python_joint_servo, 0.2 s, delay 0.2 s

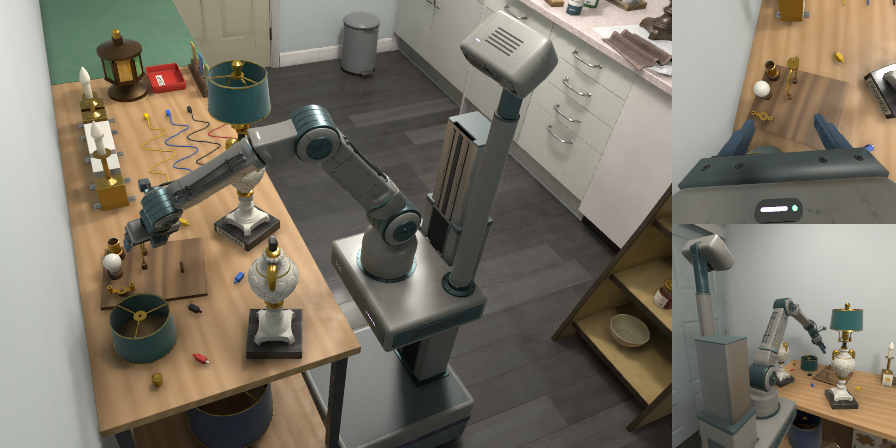R joints -1 32 -9 88 -34 52 93, 651 -163 200, 17 -52 -84, -98 -21 -7, 86. Torso joints 451. Base. Camera 708 940 1204, -34 -66 -67, -91 41 5
arm.servo_j([-0.020, 0.554, -0.150, 1.531, -0.589, 0.900, 1.622])
arm.gripper.move(0.086)
torso.move(0.451)
base.move(0.000, 0.000, 0.000)

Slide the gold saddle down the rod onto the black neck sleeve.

arm.servo_j([0.108, 0.968, -0.092, 0.947, -0.309, 1.201, 1.641])
